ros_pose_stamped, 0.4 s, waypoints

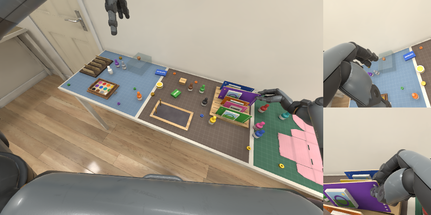R 574 -489 127, 32 77 -54, 94 -34 8, 0, tips 17 42 122, 24 55 124, 6 54 124, -13 41 60. L 554 169 475, 0 0 -100, -100 0 0, 96, tips 17 13 122, 29 -106 123, 6 -107 125, -18 -107 121. Base. Head 4 56. Camera 122 4 641, 56 4 -83, 7 -100 0
right_pose: {position: {x: 0.5737, y: -0.4887, z: 0.1266}, orientation: {x: -0.708, y: -0.521, z: -0.409, w: 0.246}}
right_gripper: {position: 0.0000}
right_thumb: {thumb_x: 0.0166, thumb_y: 0.0419, thumb_z: 0.1223}
right_index: {index_x: 0.0242, index_y: 0.0554, index_z: 0.1244}
right_middle: {middle_x: 0.0056, middle_y: 0.0545, middle_z: 0.1239}
right_ring: {ring_x: -0.0133, ring_y: 0.0407, ring_z: 0.0597}
left_pose: {position: {x: 0.5538, y: 0.1692, z: 0.4746}, orientation: {x: 0.707, y: -0.707, z: 0.000, w: 0.000}}
left_gripper: {position: 0.0960}
left_thumb: {thumb_x: 0.0170, thumb_y: 0.0127, thumb_z: 0.1220}
left_index: {index_x: 0.0291, index_y: -0.1060, index_z: 0.1235}
left_middle: {middle_x: 0.0056, middle_y: -0.1069, middle_z: 0.1246}
left_ring: {ring_x: -0.0180, ring_y: -0.1070, ring_z: 0.1210}
base: {forward: 0.0000, left: 0.0000, turn_left: 0.000}
head: {pan: 0.068, tilt: 0.977}

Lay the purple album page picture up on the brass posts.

right_pose: {position: {x: 0.5699, y: -0.4672, z: 0.2080}, orientation: {x: -0.719, y: -0.504, z: -0.387, w: 0.283}}
right_thumb: {thumb_x: 0.0217, thumb_y: 0.0707, thumb_z: 0.1070}
right_index: {index_x: 0.0233, index_y: 0.0382, index_z: 0.1166}
right_middle: {middle_x: 0.0056, middle_y: 0.0392, middle_z: 0.1155}
right_ring: {ring_x: -0.0133, ring_y: 0.0416, ring_z: 0.0572}
left_pose: {position: {x: 0.5532, y: 0.1694, z: 0.4747}, orientation: {x: 0.707, y: -0.707, z: 0.000, w: 0.000}}
